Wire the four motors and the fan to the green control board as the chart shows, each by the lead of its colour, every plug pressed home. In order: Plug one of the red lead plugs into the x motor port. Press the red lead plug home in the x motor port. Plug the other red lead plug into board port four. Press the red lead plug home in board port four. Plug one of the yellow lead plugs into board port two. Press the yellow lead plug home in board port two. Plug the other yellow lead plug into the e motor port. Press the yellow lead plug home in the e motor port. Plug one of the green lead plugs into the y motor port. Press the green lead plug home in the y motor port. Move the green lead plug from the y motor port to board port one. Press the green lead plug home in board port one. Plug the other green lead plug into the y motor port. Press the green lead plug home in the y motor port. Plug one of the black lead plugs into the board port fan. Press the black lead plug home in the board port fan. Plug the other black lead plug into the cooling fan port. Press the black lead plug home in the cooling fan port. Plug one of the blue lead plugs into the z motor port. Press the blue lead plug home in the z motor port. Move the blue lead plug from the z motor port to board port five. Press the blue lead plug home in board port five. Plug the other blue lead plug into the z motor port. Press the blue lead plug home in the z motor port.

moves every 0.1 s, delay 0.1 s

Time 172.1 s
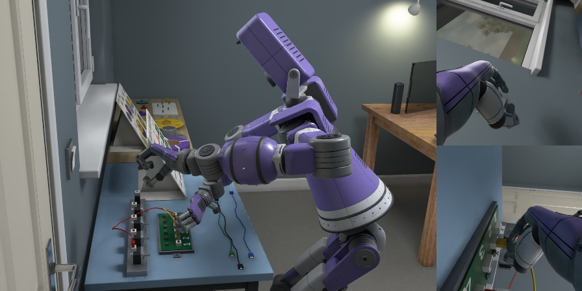C519 R468700610419550471524483404000t516539605i519551607m507545563r490542556e523654714 L450628553422563498544552427014t517473606i517433608m506456574r490460566e565596511

Rt501488502i498515501m500499509r500498508 L497516538506505494500
R500501499t501488503i498515501m500500505r500498507 L499518545507506493500
Rt502489503m500500502r500500505 L501520549507506492500
R501500501t502491501i499503500m500500503 L500520550507506492500
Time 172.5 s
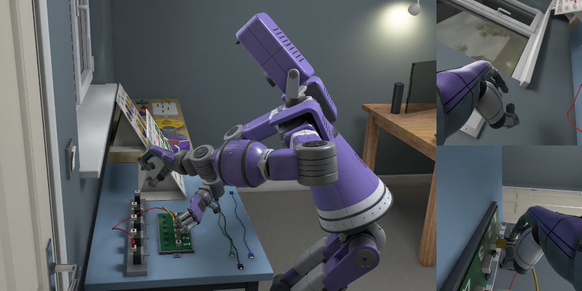C519 R468700610419551471524483404010t516530606i517566608m507544571r490540565e523654713 L450635569428569509544554428014t517473606i517433608m506456574r490460566e558600510

R511496503 L500521551507506491500
R521488506500500499500t500500499e499489512 L502520551506506491500
R524477515498502496500t499503500e500481522 L504521550505505491500
R521469526496503493500 L504521551506504491500
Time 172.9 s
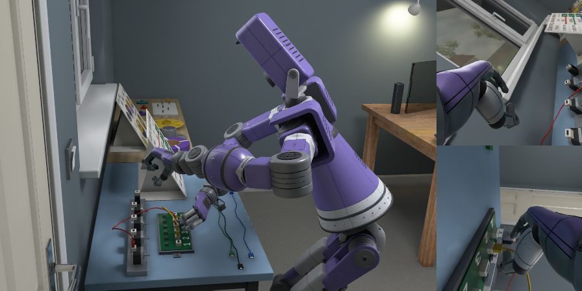C519 R474697611419552471523483404017t518524606i517567608m507543574r490540566e523652716 L452644591439577521545555429014t517473606i517433608m506456574r490460566e544608510

R515467536494505490500t500502500 L504521550506503490500
R510468542493506488500 L506522550506503490500
R505471546493507488500 L507522549506502490500e461521518
R502474547493508488500 L507522548507500489500e462520520
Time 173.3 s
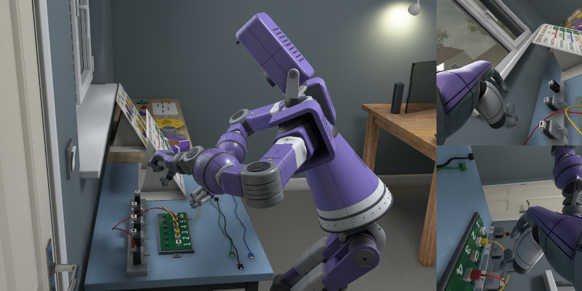C519 R480684626425560472513472405014t517526606i517567608m507543574r490540566e528642731 L455653612451582530550554432014t517473606i517433608m506456574r490460566e528616515

R501475548493509489500 L508523548507498489500
R500477548494509491500 L509524548508497489500
R499479549494510492500 L510525547509495488500
R499479548494511493500 L510525546509494487500
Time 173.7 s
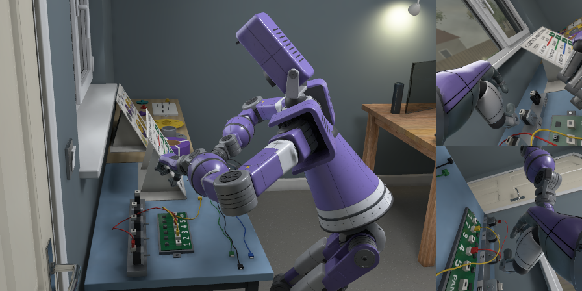C519 R482674647431568475496462408014t517527606i517567608m507543574r490540566e541632746 L459663632465586537560551439014t517473606i517433608m506456574r490460566e513627526

R499479549494512493500 L511525545509492487500e477536536
R499479550494512494500 L512525544509491487500e482537538
R500480550494512495500 L513526541509489487500e487538539
R500481549493513496500 L513525538509488487500
